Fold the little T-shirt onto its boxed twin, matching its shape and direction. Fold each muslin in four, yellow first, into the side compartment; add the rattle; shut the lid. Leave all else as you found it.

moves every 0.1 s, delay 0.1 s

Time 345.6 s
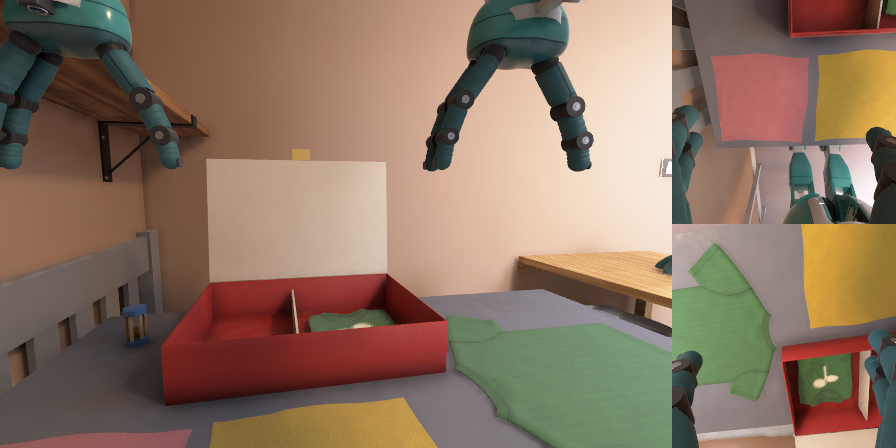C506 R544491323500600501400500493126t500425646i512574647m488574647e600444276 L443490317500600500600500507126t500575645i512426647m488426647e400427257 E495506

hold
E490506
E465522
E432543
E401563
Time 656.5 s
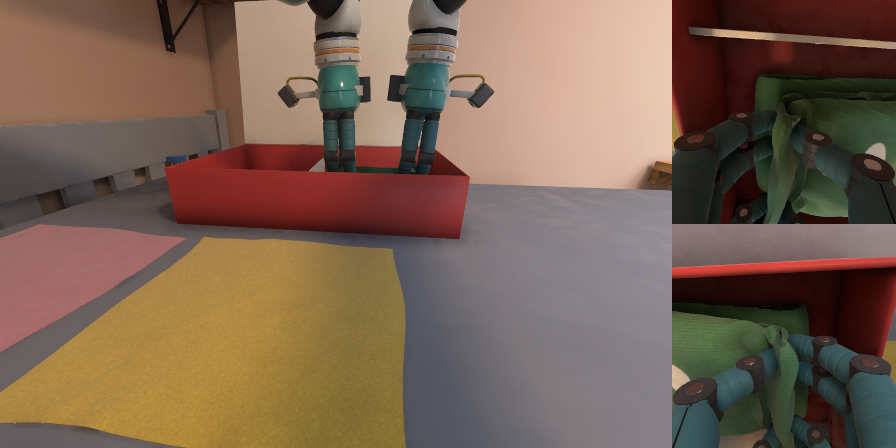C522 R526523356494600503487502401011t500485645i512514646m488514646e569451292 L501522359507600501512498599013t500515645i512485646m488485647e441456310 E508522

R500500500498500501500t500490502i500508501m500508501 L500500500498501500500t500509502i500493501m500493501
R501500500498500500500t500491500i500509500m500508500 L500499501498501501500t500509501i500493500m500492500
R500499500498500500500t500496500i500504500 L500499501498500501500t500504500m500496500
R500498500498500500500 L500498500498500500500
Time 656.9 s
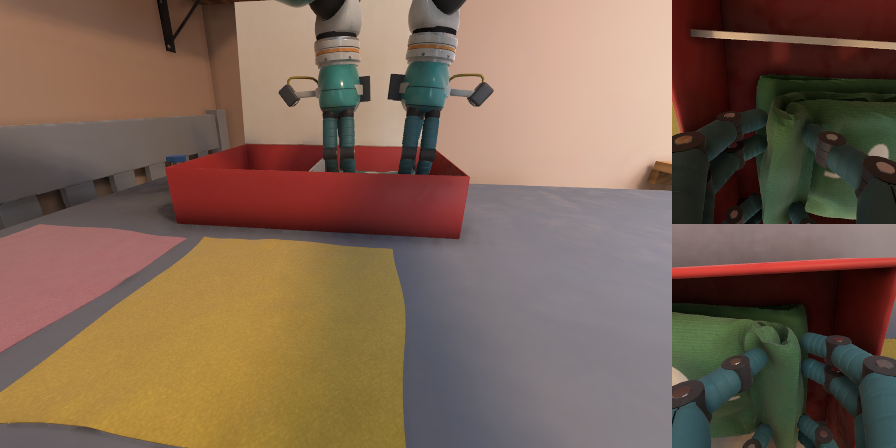C522 R526522356493600501486500401030t500476645i512523646m488522646e568452293 L501521359507600499513501599030t500524646i512478647m488477647e443456310 E508522

R500497499497499500500m500501500 L500497499497500500500
R500495498496499501500 L500495498496500501500
R499493497496500501500 L500493497496500501500
R499490496496500500500 L500489495496500500500
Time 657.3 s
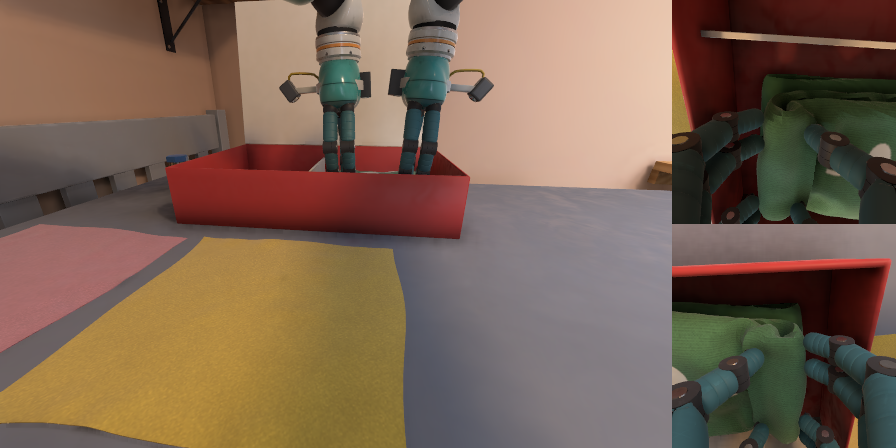C522 R526520355492600495487494401031t500475645i512523647m488524646e566452293 L501519358506600493513506599031t500525646i512476646m488477647e446456309 E508522

R499486495497500500500 L499486494497500500500
R499484494 L499484495
R500483495 L500484495
R500483497502500500500 L500483497502500500500
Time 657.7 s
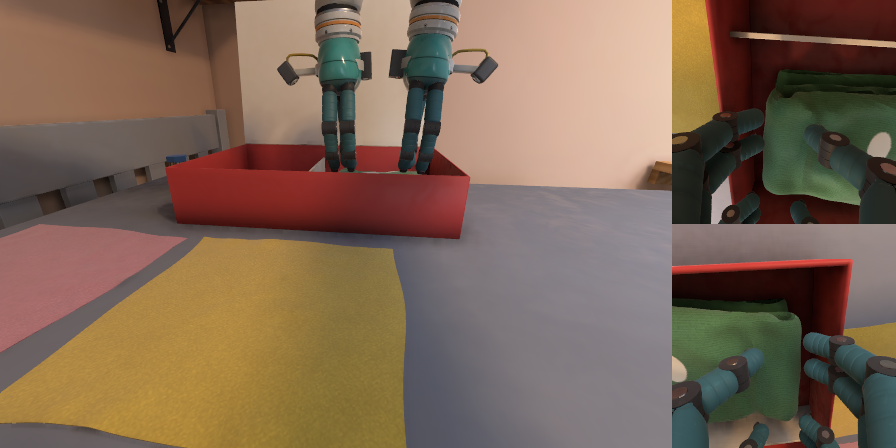C522 R526514353492599493487492401031t500475645i512523647m488524646e567449292 L501513356506599491513508599031t500525646i512476646m488477647e445453309 E508522

R500483499505500499500 L499483500505500500500
R500483500506500499500 L500483501506500499500
R501484501506500499500 L500484501506500499500
R500484502506500499500 L500484502506499499500
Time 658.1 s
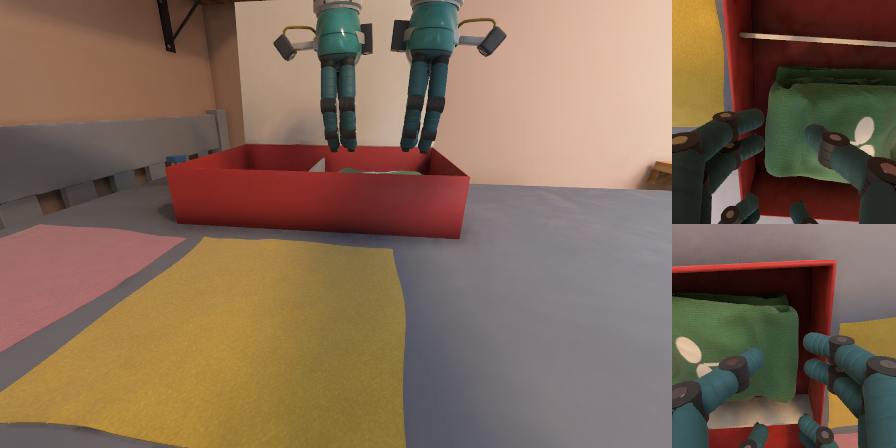C522 R526507353493600501487500401031t500475645i512523647m488524646e571443290 L501505356507600499513500599031t500525646i512476646m488477647e441448309 E508522

R500485503505501499500 L500485503505499499500
R500487503505501500500 L501486503504500499500
R501489504504500500500 L501489504504500500500
R501490505504500500500 L501490505504500500500
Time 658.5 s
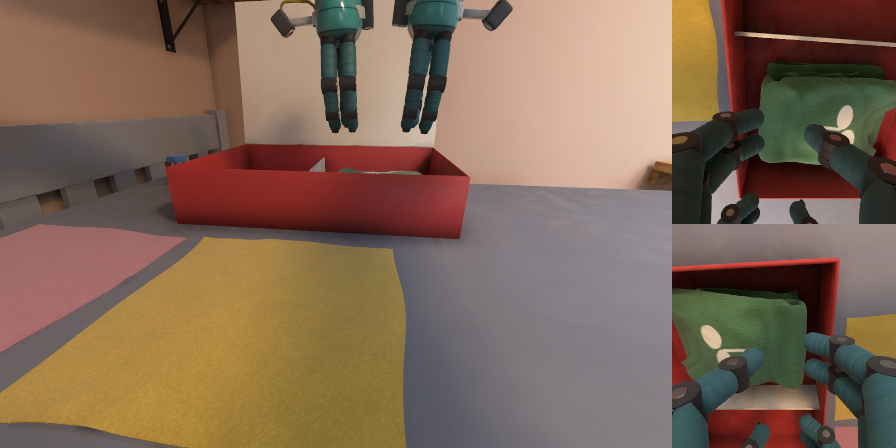C522 R526501354494599508486507401031t500475645i512523647m488524646e573439289 L501500358508600506513493599031t500525646i512476646m488477647e439444308 E508522

R500491505503500499500 L500492505503500500500
L500495503502500499500
hold
hold
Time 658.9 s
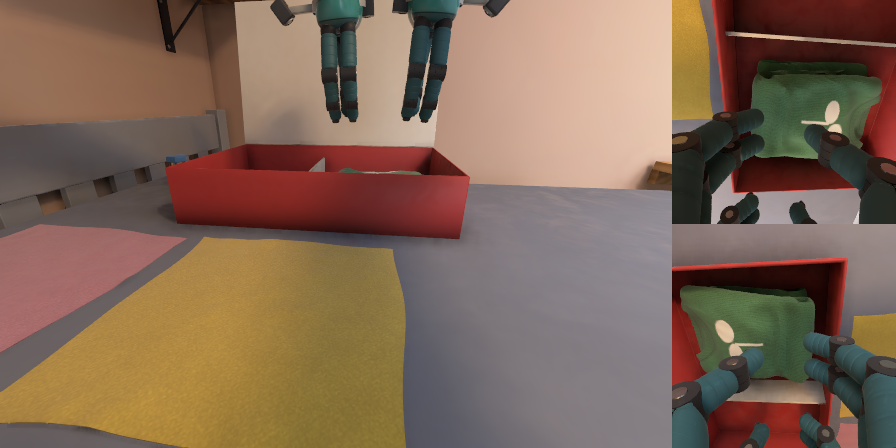C522 R526498356495599511486510401031t500475645i512523647m488524646e572438289 L501497359508599509512490599031t500525646i512476646m488477647e438443307 E508522

R501500500
hold
hold
B496502500
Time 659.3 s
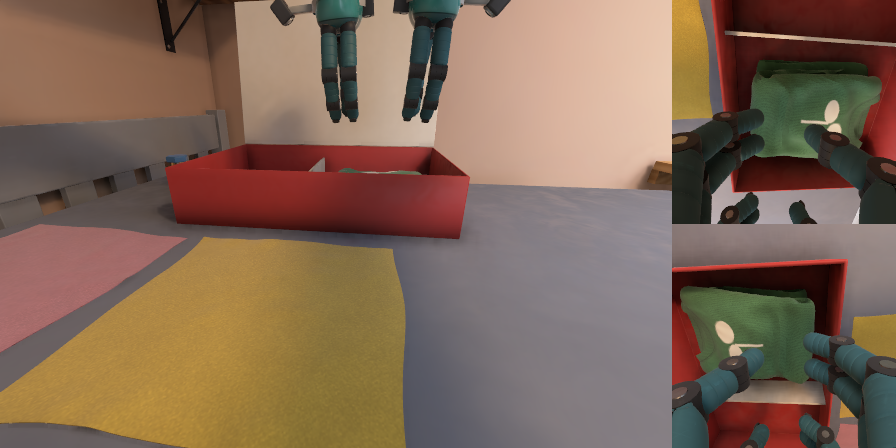C522 R526498356495599511487510401031t500475645i512523647m488524646e572438289 L501497359508599509512490599031t500525646i512476646m488477647e438443307 E508522

B486509499
B473517498
R496497496501500500500 B464521498
B464521498
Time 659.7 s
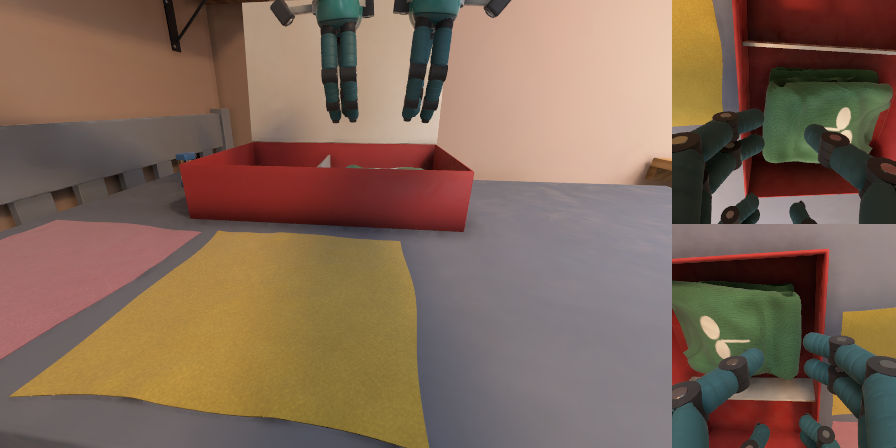C522 R522501348494599511488510401031t500475645i512523647m488524646e571440284 L498500351508599509511490599031t500525646i512476646m488477647e437445301 E508522

B473516498
hold
hold
hold
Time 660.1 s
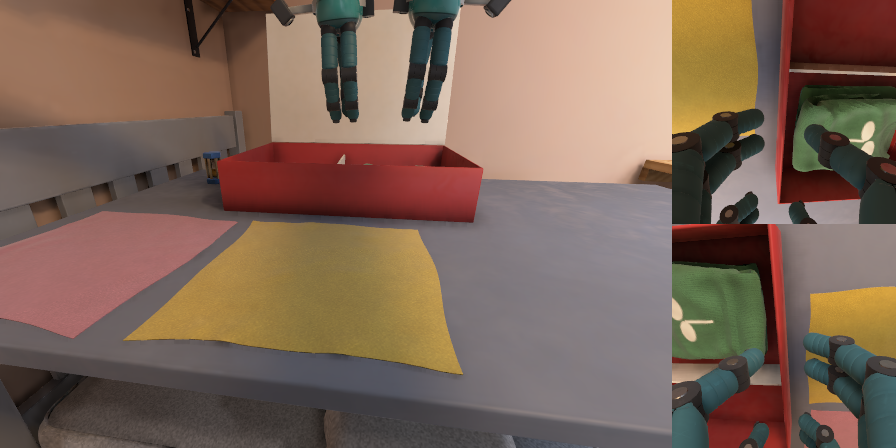C522 R525503357495599512486511401031t500475645i512523647m488524646e572442290 L501502361509599509512490599031t500525646i512476646m488477647e438448309 E508522

hold
hold
hold
hold
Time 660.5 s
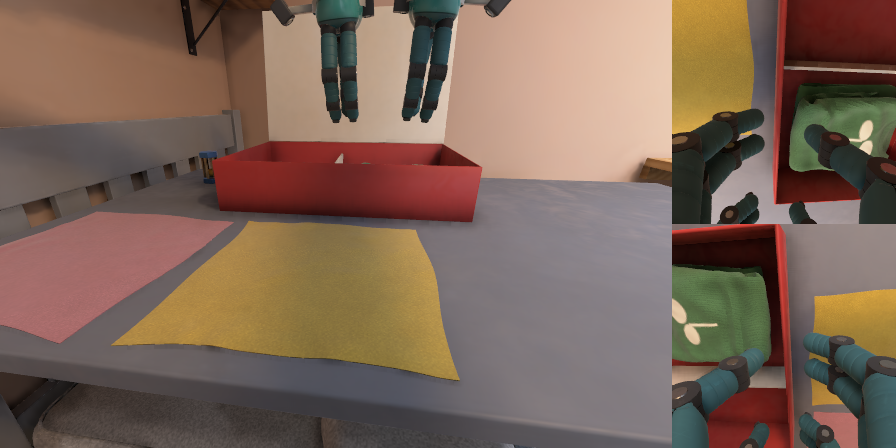C522 R527502356495599511486511402031t500475645i512523647m488524646e573441289 L502501360509599509513490599031t500525646i512476646m488477647e439447309 E508522

hold
R497501488500497500500t500502500i500499500m500499500 L494504494499503501500t500498500i500501500m500502500
R494501476499493499500t500508498i500494499m500494499 L488507486498506502500t500493498i500505499m500506498
R493501470499491498500t500503500i500498500m500498500 L485509482498508503500t500497499i500502499m500503499
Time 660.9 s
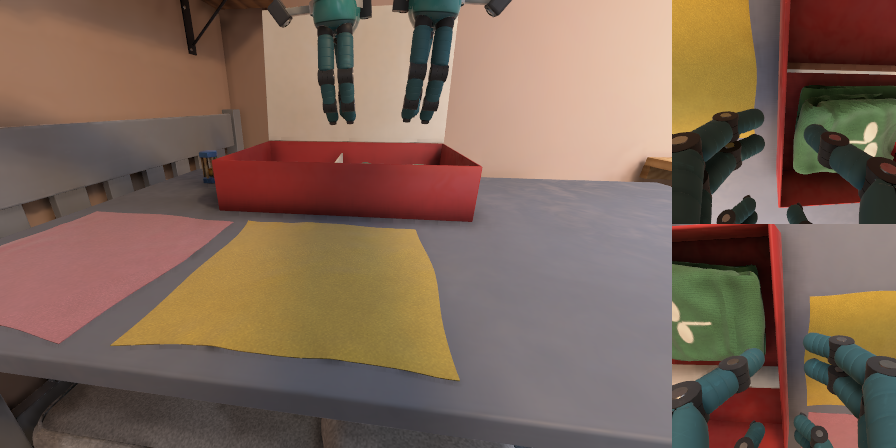C522 R526502351495599511491510401027t500478645i512522646m488522646e576440288 L500503357507599507517491598027t500523645i512477646m488479647e436447308 E508522

R491503468498490498500t500509497i500493498m500493498 L485510482497510503500t500492497i500506498m500507498
R490504465498489499500t500498501i500501501m500501501 L485511482496511504500t500502501i500500501m500498501
R489504462498488499500t500497501 L486512483496512504500m500498501
R488504461497487498500i500503501 L490512488497512504500
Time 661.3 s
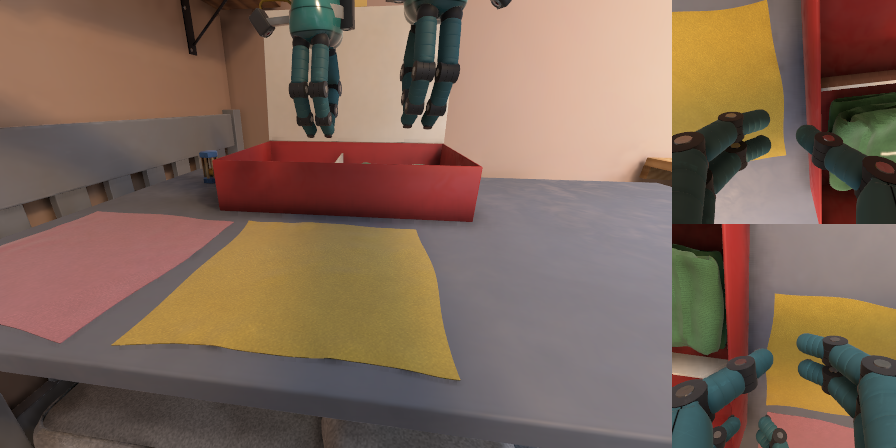C522 R521504334496600507510508401024t500479645i512520647m488520647e581437285 L493508349502600502535498594024t500521645i512479647m488480646e429448308 E508522

R488505462497486498500m500501500 L494511494498513503500
R487507463497486498500 L498510498498515502500
R487507463497485498500e497495499 L500510500499516501500
R487507466497484498500 L501509500500516500500
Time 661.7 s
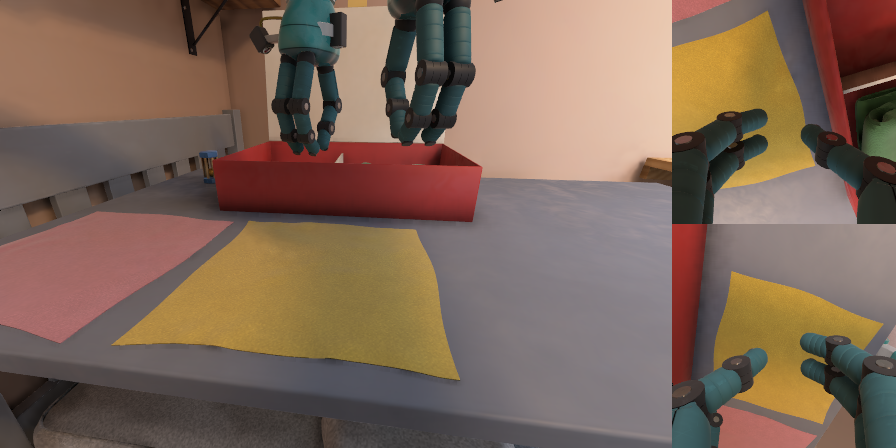C522 R515507318498600503531503405025t500478645i512521647m488521646e582435284 L492512348500600500555500583026t500522645i512479647m488480647e429450309 E508522

R487507469497483498500 L502508500500517500500
R486509473498483498500 L502507500500518500500
R486509477499483499500 L502508500500518500500
R485509479499482500500 L502508500500518500500
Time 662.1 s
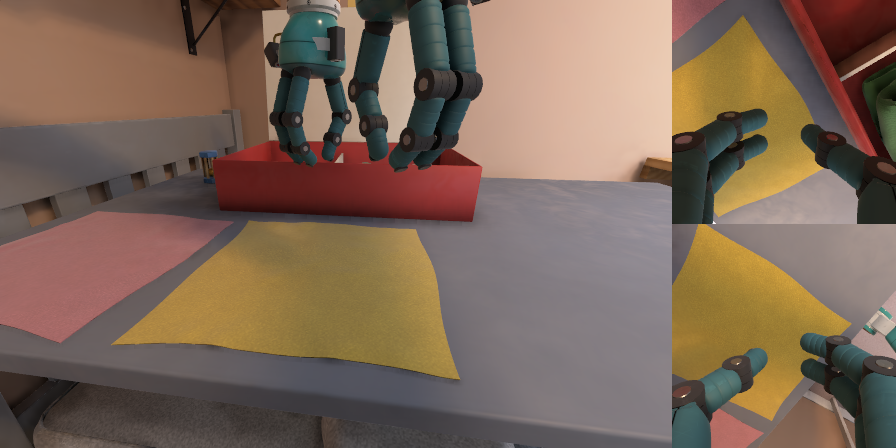C522 R509511307500600500554500416025t500478645i512521647m488521646e579435285 L493516348499600500575501566026t500522645i512479647m488480647e430453309 E508522

R484509480499482500500 L503508500500518500500
R482509483500482500500 L503508500500518499500
R482509485500483501500 L502508500500518499500
R482510487500483501500 L502509500500518500500
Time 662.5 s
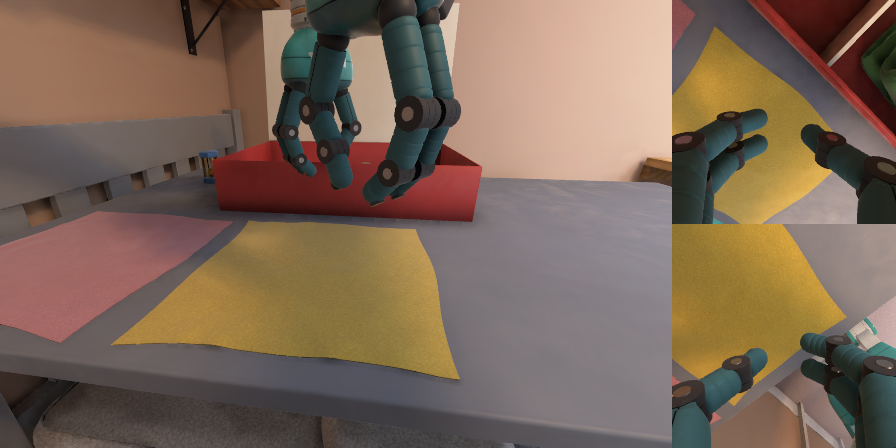C522 R502514300500600500572500431025t500478645i512521647m488521646e574438288 L494519348500600500589500546026t500522645i512479647m488480647e430455310 E508522

R482511489500483500500 L502509500500518500500
R483512491500483500500e483505505 L502510500500517500500
R485512492500484500500 L502511500500516500500
R488512494500485500500 L503512499500515500500
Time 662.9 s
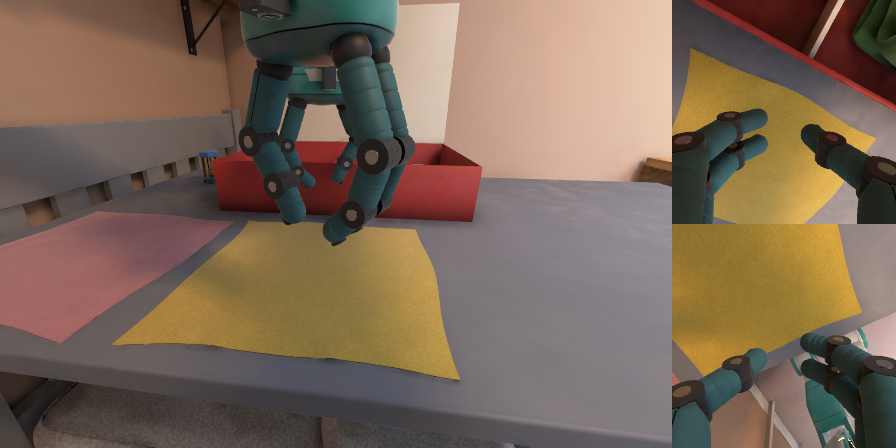C522 R495519296500600500587500451025t500478645i512521647m488521646e566440290 L495523348500600500598500522026t500522645i512479647m488480647e431458310 E508522

R490513496500486501500 L503512499500514500500
R491514497500487501500 L502512500500514500500
R492515498500488500500 L502511500500513500500
R493516498500488500500 L502511500500512500500
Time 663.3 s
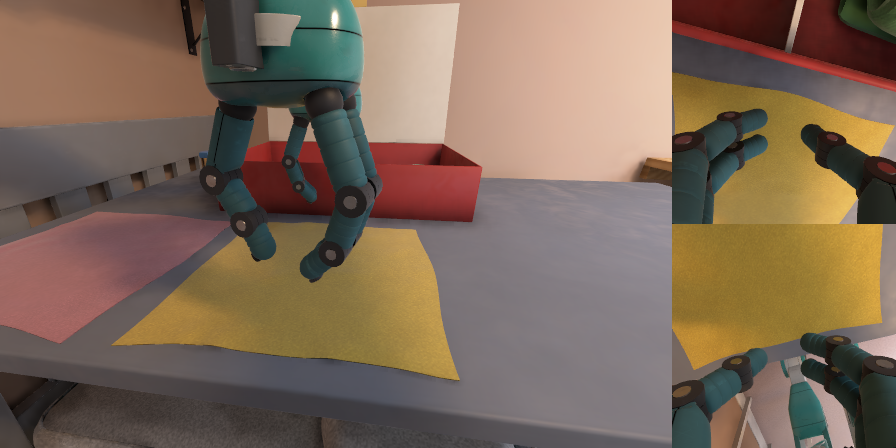C522 R491526294500600500596500472025t500478645i512521647m488521646e562445292 L496529348500600500600500499026t500522645i512479647m488480647e432461310 E508522

R494516499500489500500 L502510500500511500500
R496515500500491500500 L502509499500510500500
R496513500500492500500 L502508499501508500500
R498508500 L501505500500505500500
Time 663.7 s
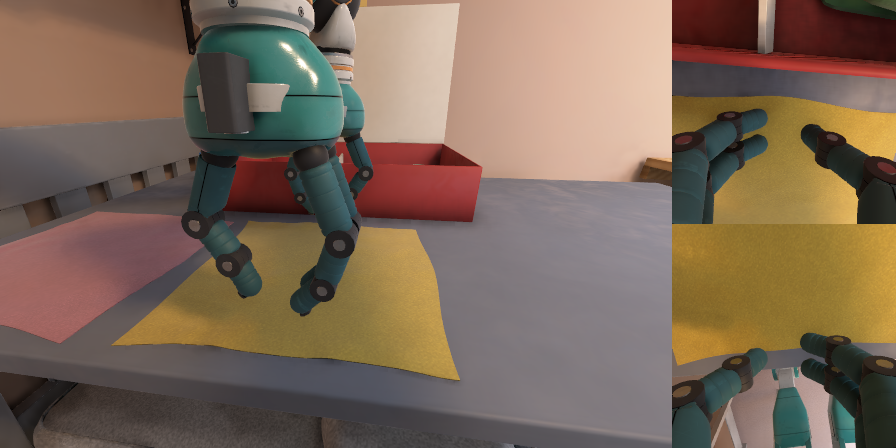C522 R489532294500600500599500484025t500478645i512521647m488521646e559450293 L497532347500600500599500487026t500522645i512479647m488480647e433463311 E508522

R499503499
hold
hold
R500503501 L500503499
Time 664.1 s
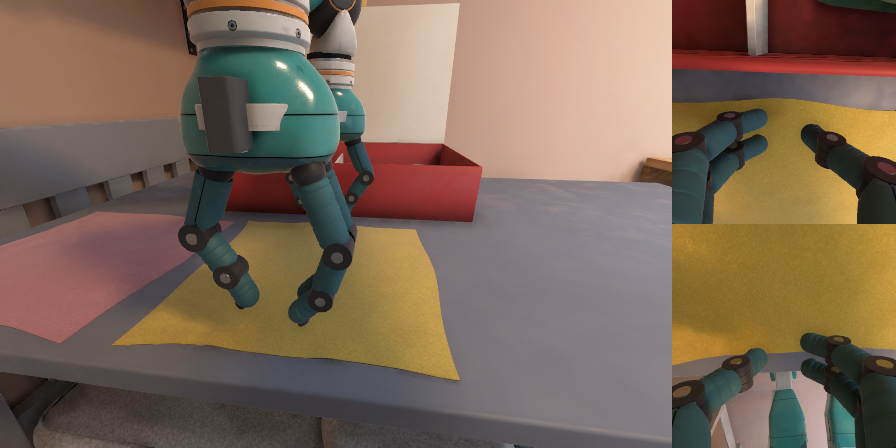C522 R489532294500600500599500485025t500478645i512521647m488521646e559450293 L497533347500600500599500485026t500522645i512479647m488480647e433464311 E508522

R500507502 L500506499501499500500
R501511502 L500508498
R501512502501499501500 L499509499
R501511502 L499509499500500499500
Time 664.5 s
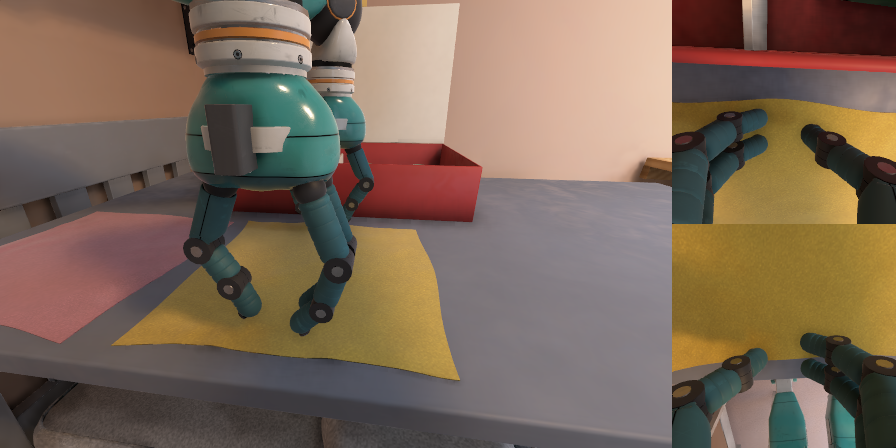C522 R489536295500600500599500486025t500478645i512521647m488521646e559453293 L497536347500600500599501486026t500522645i512479647m488480647e433465311 E508522

R501509502 L500507499
hold
R500501500 L500501500
hold
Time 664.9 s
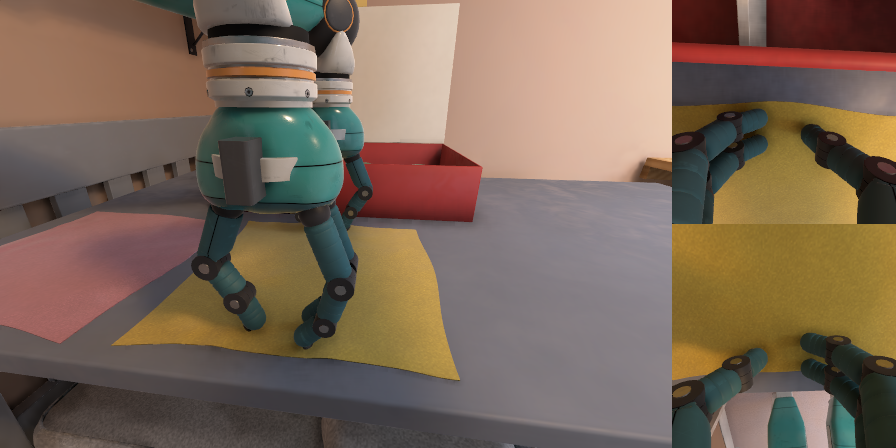C522 R489539295499600500599501486025t500478645i512521647m488521646e559454294 L497538347500600500599500486026t500522645i512479647m488480647e433466311 E508522

hold
L500500500
R500501500 L500502500
R500503500 L500503500
R500504500 L500504500
R500504500
R500504500 Lm500499500
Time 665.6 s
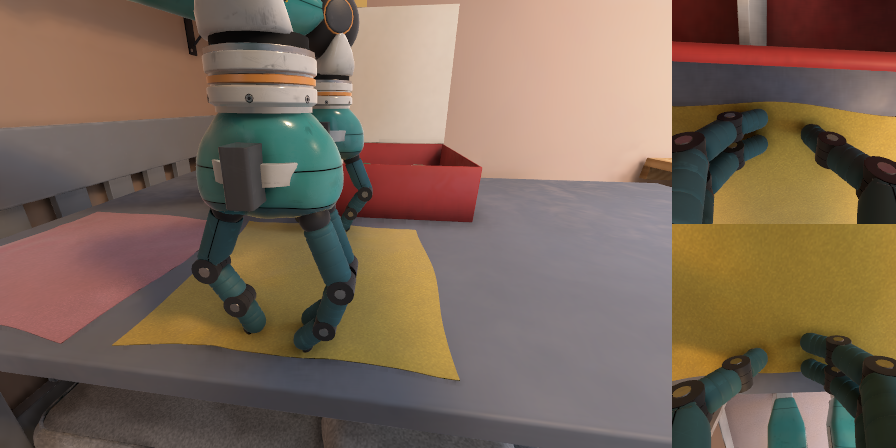C522 R489540295500600501599501486025t500478645i512521646m488521646e559455294 L497538347500600501599500486026t500522645i512479646m488479646e433466311 E508522

L500505500
Li500499500
L500504500
R500503500m500500501
Rm500501500
Rt500505498i500497499m500497499 Lt500495498i500504499m500504499
Rt500510497i500493498m500493498 L500503500t500489497i500508498m500508498
Rt500514495i500490497m500490497 Lt500485494i500512496m500512496
Rt500514495i500489497m500489497 Lt500485494i500512496m500512496
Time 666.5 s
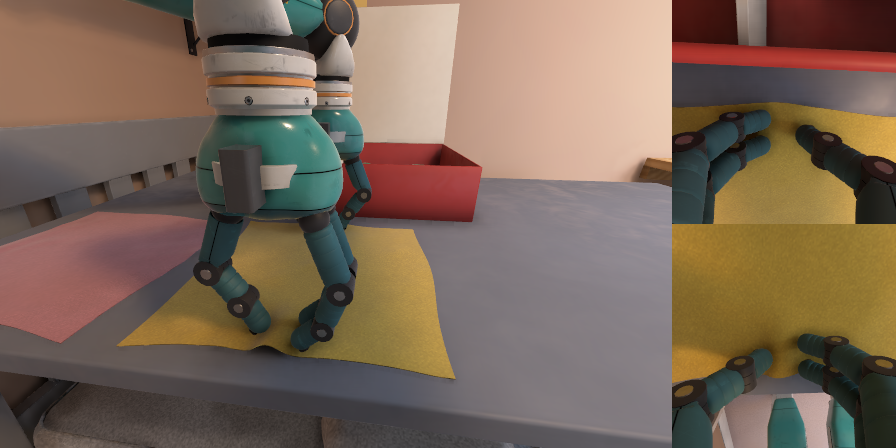C522 R489540295500600500599501486011t500487643i512515644m488515644e559455294 L497538347500600500599500486010t500513642i512485644m488486644e433467311 E508522

R500502500t500511496i500490498m500491498 L500502500i500509498m500509498
Rt500504500i500495500m500496500 L500502500t500511506i500493504m500492504
R500500500t500499502i500499501m500500501 L500500500
Ri500499501m500499501 Li500488504m500488504
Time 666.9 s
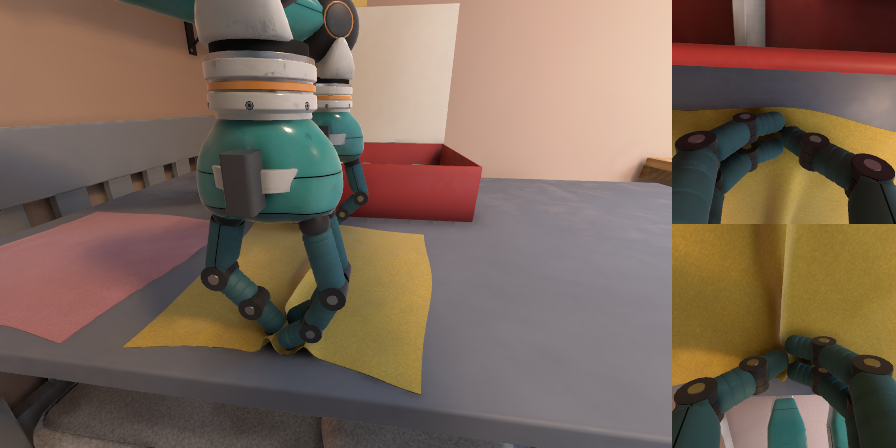C522 R489540295499600501599501486000t500493641i512509644m488509644e559455294 L497538347500600501599500486006t500512643i512488645m488488645e433467311 E508522

Rt500501500i500498500m500498500 Lt500509503i500490503m500491503
Rt500502500 Lt500508502i500492502m500492502
Rt500503500i500498500m500498500 Lt500508502i500493502m500493502
Rt500502500 Li500493502m500493502
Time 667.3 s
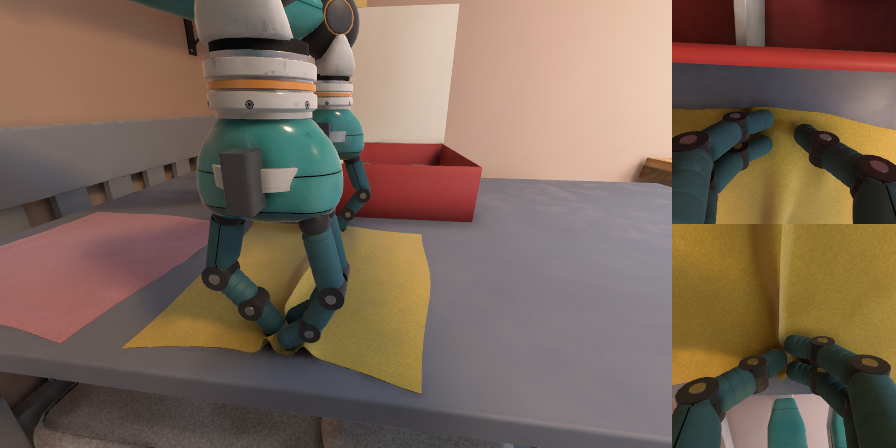C522 R489540295499600501599501486000t500493643i512508644m488509644e559455294 L497538347500600501599500486016t500517645i512483646m488483646e433467311 E508522

Rt500507497i500494498m500494498 L499502500499500499500t500509501i500490502m500491502
Rt500508497i500493498m500493498 L499501500499500497500t500508501i500491502m500492502
Rt500514493i500488495m500488495 L498501500499500497500t500510501i500488502m500488502
Rt500515492i500488495m500487495 Lt500501500m500491501
Rt500515492i500488495 L498502500t500501500i500490501m500490501
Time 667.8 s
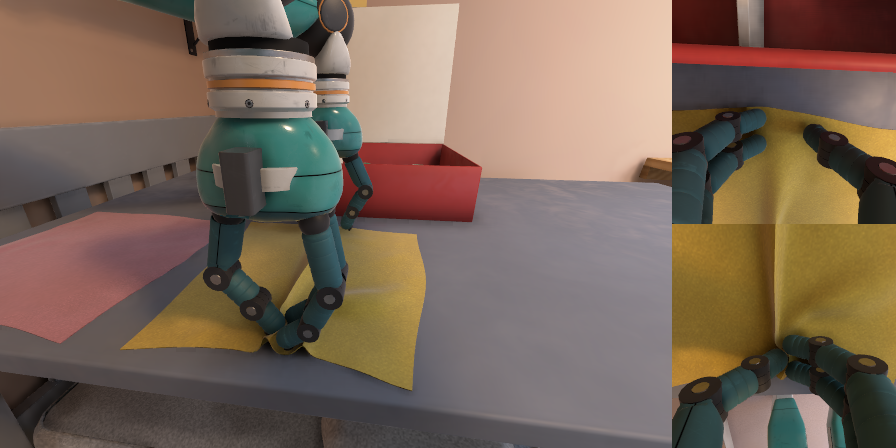C522 R489540295499600501599501486000t500495642i512506644m488508644e559455294 L497537347504600500599496486033t500526646i512476647m488476647e431467311 E508522

Ri500488495m500487495 Lt500499499m500493500
Rt500516492 L498503500i500495501m500496500
Rt500516491m500486494 L498504500i500498500m500498500
Li500499500m500501500
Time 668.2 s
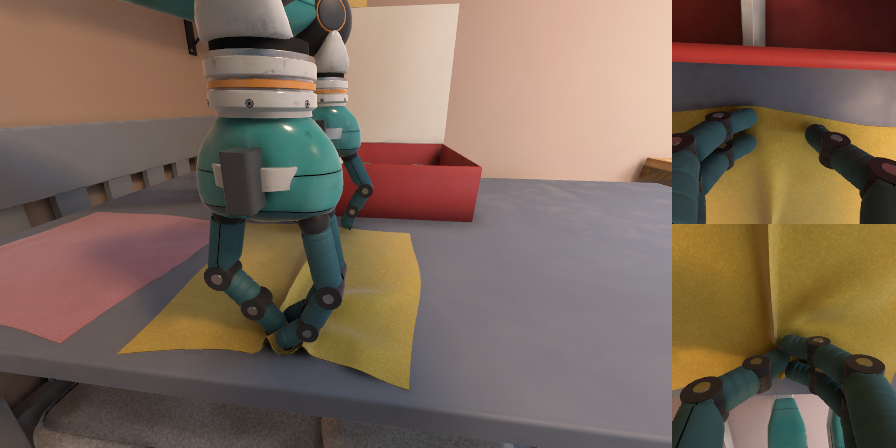C522 R489540295499600501599501486000t500495643i512506644m488508645e559455294 L497537347504600500599496486038t500525645i512471647m488470647e431467311 E508522

Ri500488494 Li500500501m500502500
L499504500i500501500m500503499
Li500501500m500503499
Li500502500m500504499
Lm500503500
Li500503500
L500504499
Li500503500m500501500
Li500503501
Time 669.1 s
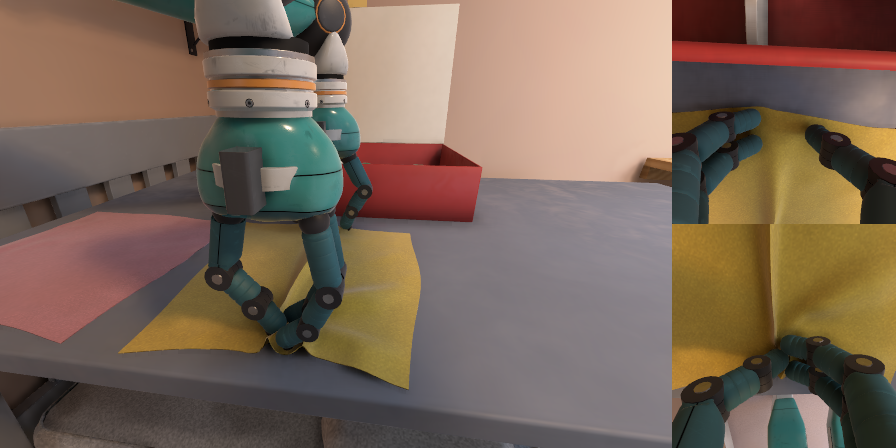C522 R489540295499600500599501486000t500495643i512505644m488507645e559455294 L496538347503600500599497486033t500525645i512476646m488476646e431467311 E508522

L500504500i500503501
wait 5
Li500500501
hold
hold
hold
Li500499501
hold
Li500500501m500499500
Lt500496499i500504499m500503499
Lt500498500i500501500m500502500
Lt500495499i500504499m500504499
L500504499t500499501i500501501m500502501
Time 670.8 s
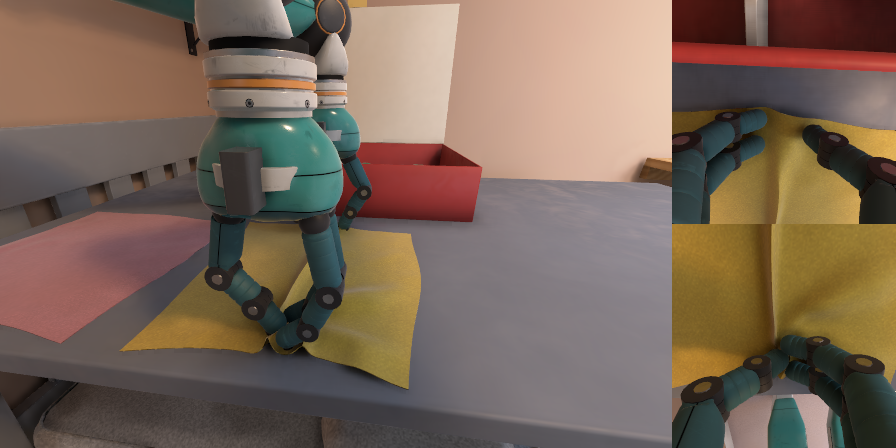C522 R489540295499600500599501486000t500495643i512505644m488507645e559455294 L496538347503600500599497486025t500522645i512480645m488479646e431467311 E508522

Lt500494498i500504499m500504499
L499504500t500486495i500510497m500510497
Lt500482493i500513496m500513496
Lt500487495
L500502500t500494499i500506499m500506499
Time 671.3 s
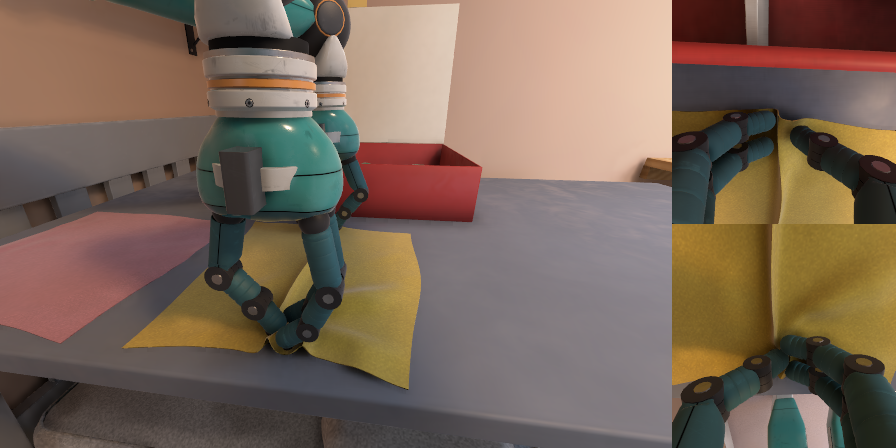C522 R489540295499600500599501486000t500495643i512505644m488507645e559455294 L496539347503600499599496486001t500508640i512489643m488489643e431467311 E508522

L500502500t500502502i500501501m500501501
L500503500t500505504i500498503m500498503
L500504500t500506504i500497503m500497503
Lt500505503i500496503m500496503
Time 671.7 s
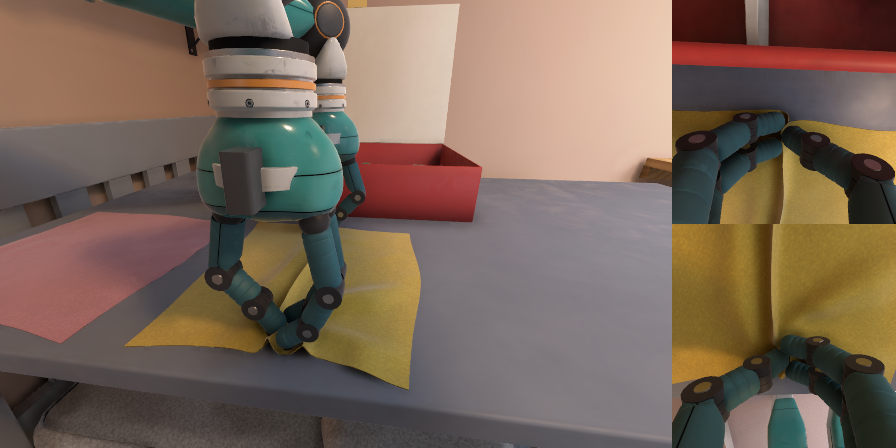C522 R489540295499600501599501486000t500495643i512505644m488507645e559455294 L496539347504600500599496486000t500509642i512492643m488491643e431467311 E508522

Lt500504502
Lt500505502i500495502m500495502
L499505500t500507502i500492502m500493502
Lt500508503i500491503m500492503
L499504500t500508503i500491503m500492503
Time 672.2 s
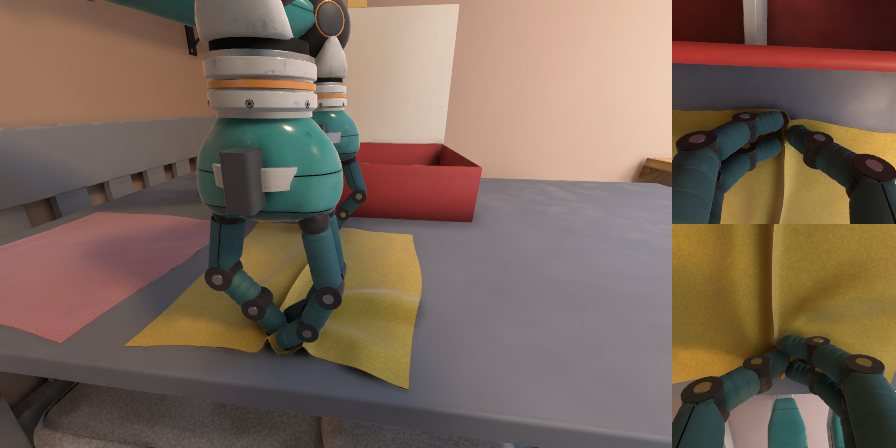C522 R489540296499600501599501486000t500495643i512505644m488507645e559455294 L496538347504600500599496486007t500513644i512489644m488489644e431467311 E508522

Lt500508502i500491503m500491503
Lt500505502i500493503m500493503
L498505500
L498504500t500501501i500495502m500496502
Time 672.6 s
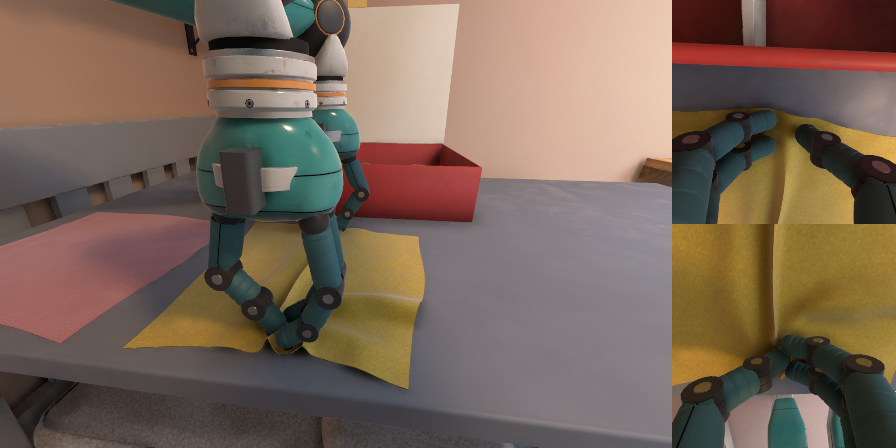C522 R489540295499600501599501486000t500495643i512505644m488507645e559455294 L497538347504600500599496486016t500519646i512485646m488485646e431467311 E508522

Lt500492497i500504499m500504499
Lt500483493i500510496m500511496
Lt500481491i500513495m500513495
Lt500485493i500512496m500512496
Lt500492497
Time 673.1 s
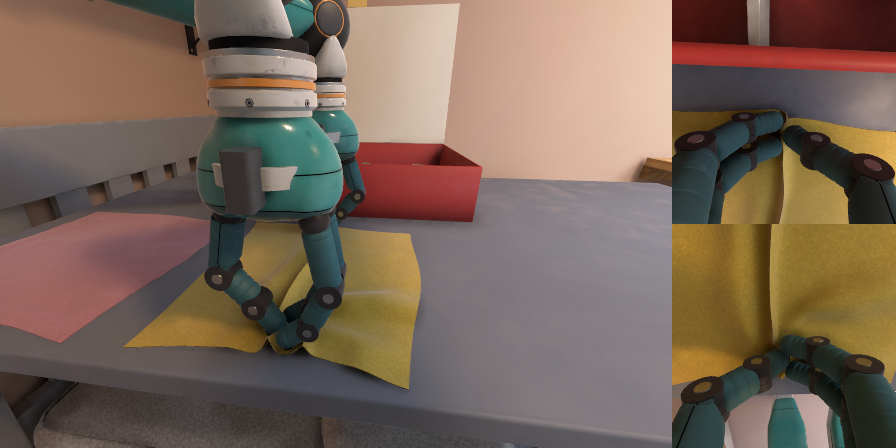C522 R489540295499600500599501486000t500495643i512505644m488507645e559455294 L496539347504600499599496486000t500505640i512493642m488493643e431467311 E508522

L500502500t500494498i500505499m500506499
L500503500t500496499i500503500m500504499
Lt500498500i500502500m500503500
L500504500t500500501i500500501m500501501
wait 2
L499504500t500497500i500502500m500503500
Lt500493497i500505498m500506498
Lt500490495i500508497m500508497
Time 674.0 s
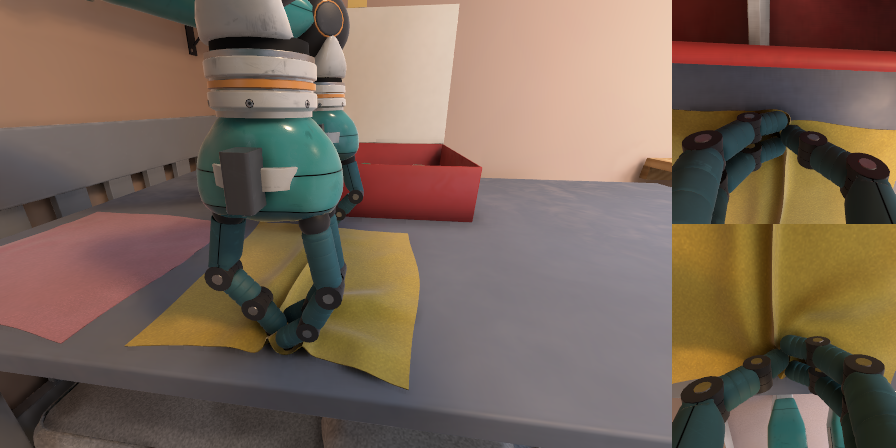C522 R489540295499600500599501486000t500495643i512505644m488507645e559455294 L496538347504600500599496486000t500505642i512496644m488495644e430467311 E508522

Lt500485492i500512495m500512495
Lt500485492m500513495
L500503500t500485492i500512495
Lt500484491m500513494
hold
hold
L500504500i500512494
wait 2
R500499500 L500501500
R500495500 L500498500
R500491500 L500493500500500501500
R500489500 L500488501
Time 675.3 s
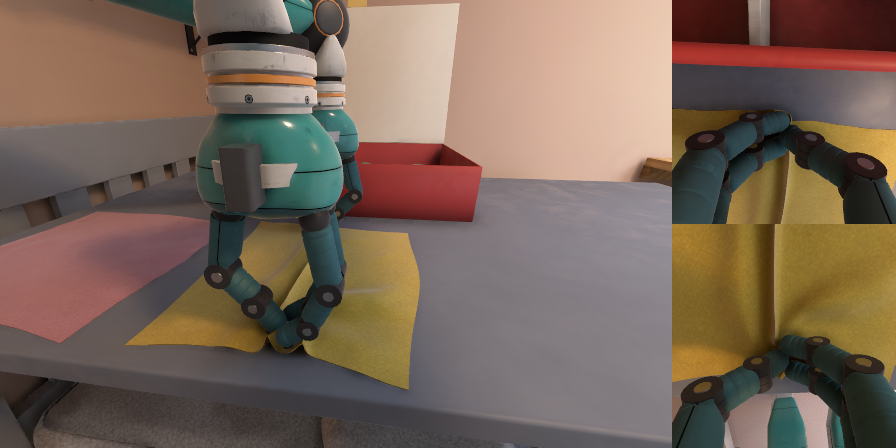C522 R489539295499600500599501486000t500495643i512505644m488507645e559454294 L496538347503600499599497486000t500505642i512496644m488496644e430467310 E508522

R500487500 L500486501500501501500
R500485500 L500485501
R500483500 L500482501500500501500
R499482500499500499500 L500481501500500502500
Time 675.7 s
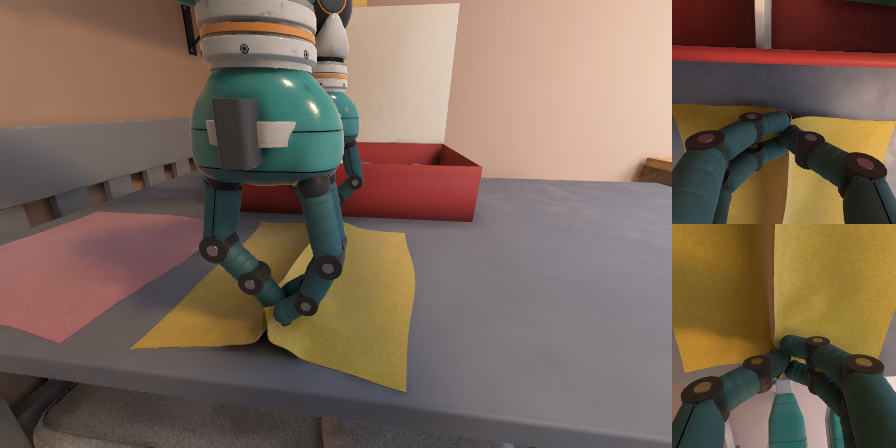C522 R489533295499600501599501486000t500495643i512505644m488507645e560450293 L496532347502600499599498485000t500505642i512496644m488496644e431463310 E508522

R499481500 L500480501
R500481500 L501481500500500501500
R500480500 L500480500
R500480500 L500480501
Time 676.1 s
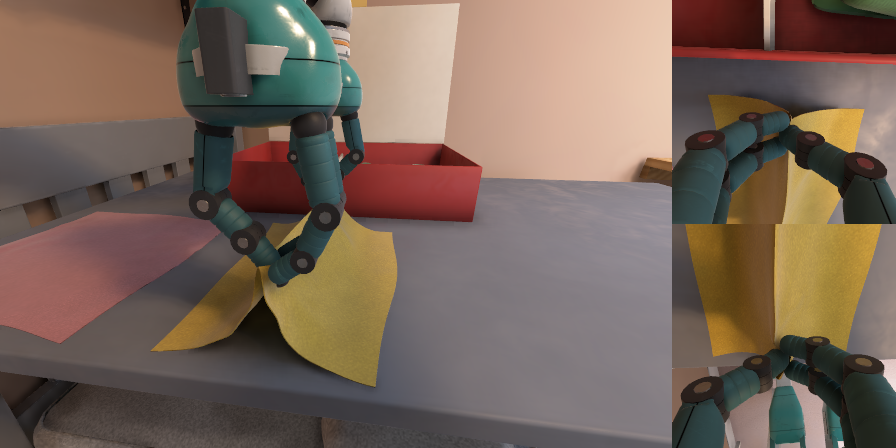C522 R489523295500600500599500486000t500495643i512505644m488507645e561446292 L496522347500600500599500485000t500505642i512496644m488496644e432459310 E508522

R500481500 L500481501
R500482500 L500481501
R500483500 L500482500
R500484500 L500484500
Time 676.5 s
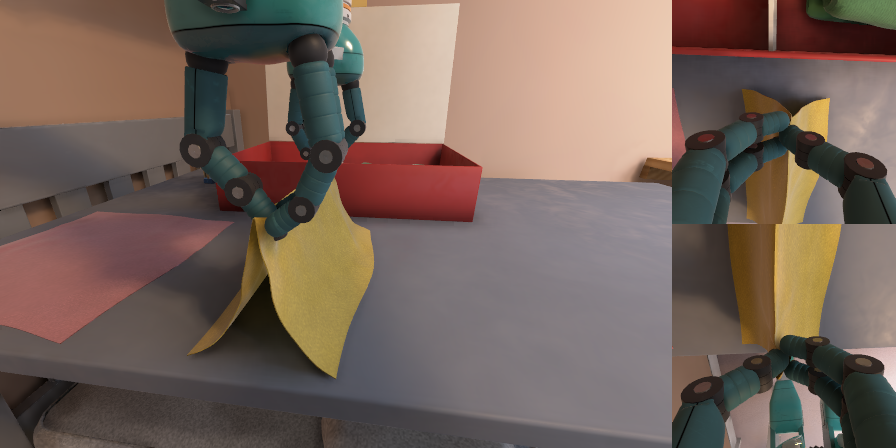C522 R489515296500600500599500486000t500495643i512505644m488507645e562442291 L496513347500600499599500485000t500505642i512496644m488496644e432455310 E508522

R501486500 L500487500
R500488499 L500488501
R500491500 L500490501
R500493500 L500492500
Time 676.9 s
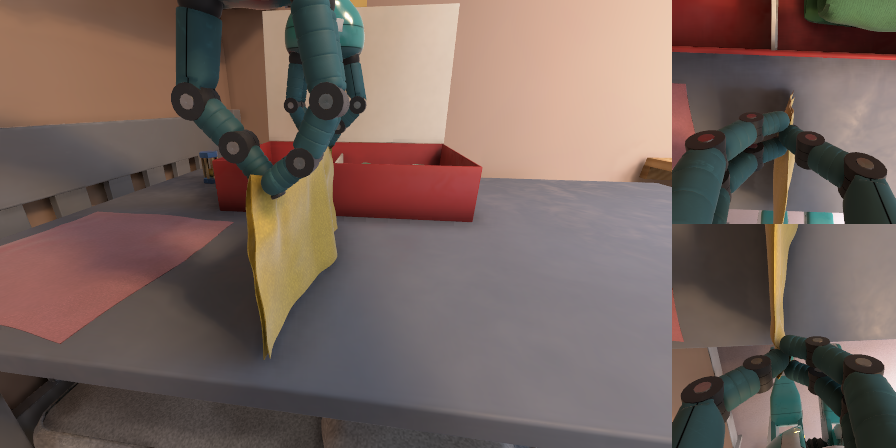C522 R489510296500600500599500486000t500495643i512505644m488507645e562439290 L496508347500600499599500485000t500505642i512496644m488496644e432452309 E508522

hold
Rt500516491
R500500500
hold
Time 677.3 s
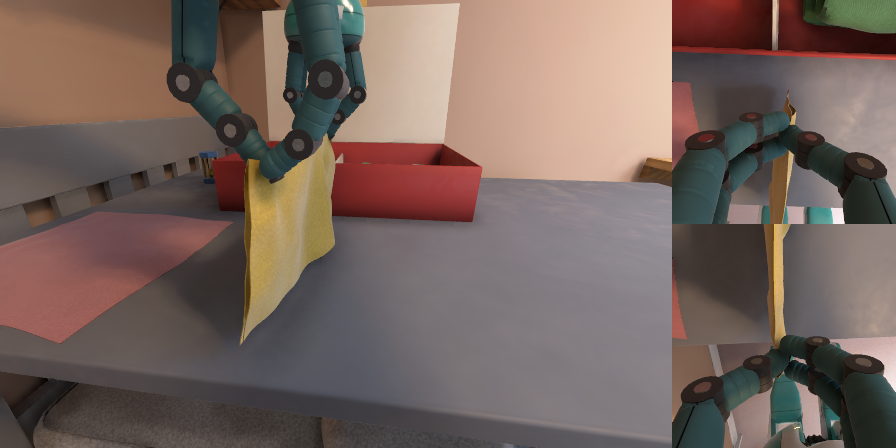C522 R489509295500600500599500486000t500495643i512505644m488507645e562439290 L496507347500600499599500485000t500505642i512496644m488496644e432452309 E508522

hold
hold
hold
hold
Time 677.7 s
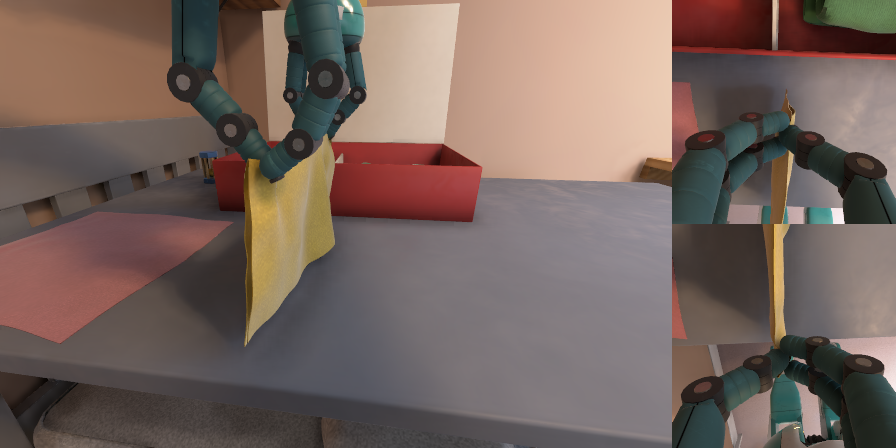C522 R489509295500600500599500486000t500495643i512505644m488507645e562439290 L496507347500600499599500485000t500505642i512496644m488496644e432452309 E508522

hold
hold
hold
hold
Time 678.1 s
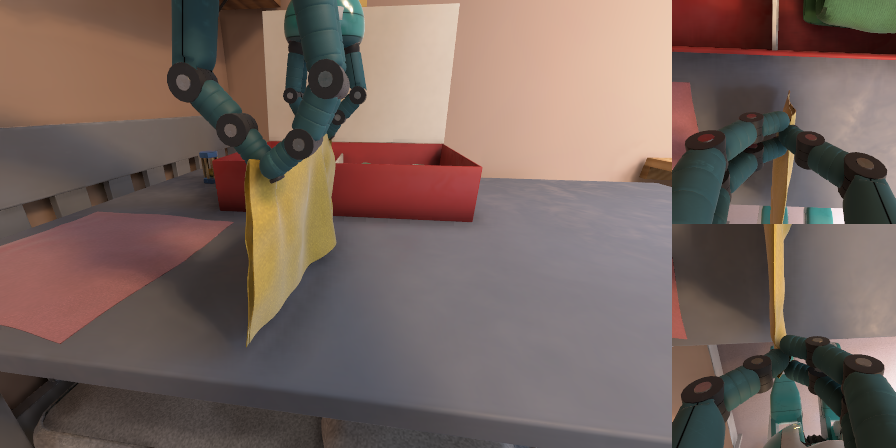C522 R489509295500600500599500486000t500495643i512505644m488507645e562439290 L496507347500600499599500485000t500505642i512496644m488496644e432452309 E508522

hold
hold
hold
hold
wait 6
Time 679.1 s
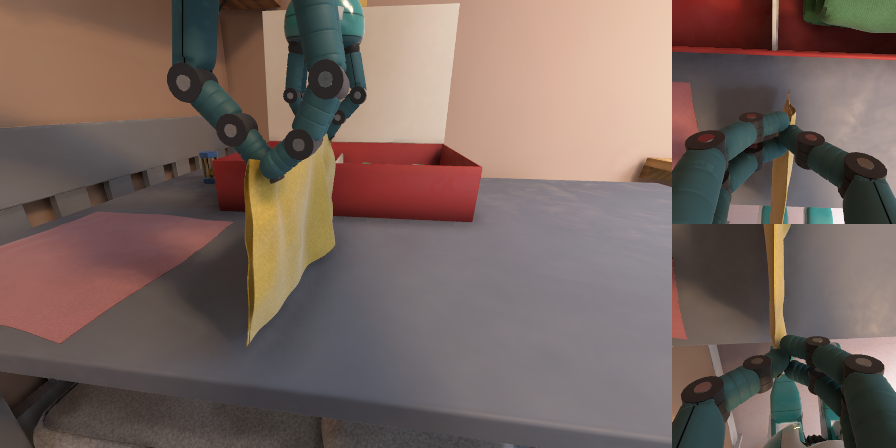C522 R489509295500600500599500486000t500495643i512505644m488507645e562439290 L496507347500600499599500485000t500505642i512496644m488496644e432452309 E508522

hold
hold
hold
hold
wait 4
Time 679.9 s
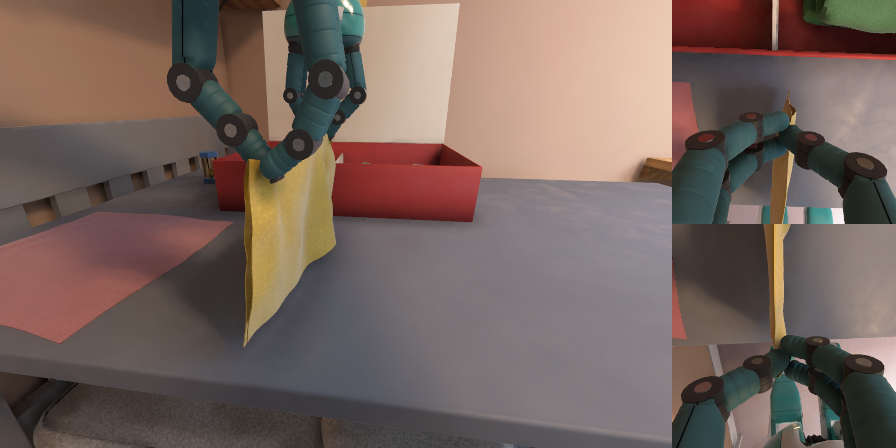C522 R489509295500600500599500486000t500495643i512505644m488507645e562439290 L496507347500600499599500485000t500505642i512496644m488496644e432452309 E508522

hold
hold
hold
hold
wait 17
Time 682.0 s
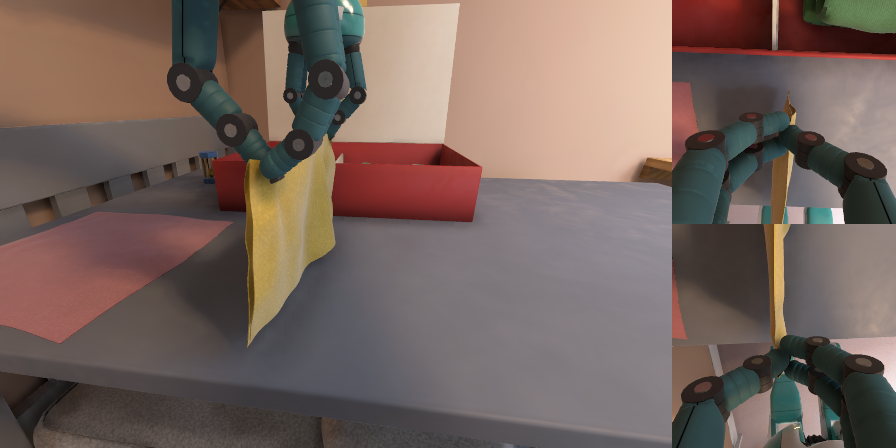C522 R489509295500600500599500486000t500495643i512505644m488507645e562439290 L496507347500600499599500485000t500505642i512496644m488496644e432452309 E508522

R502502500500500501500e503498499 L502501500501500501500
R504504499500500502500 L504503499501500502500
R506505498501501503500 L506505499501500502500
R507507499501501503500 L507506499502499503500
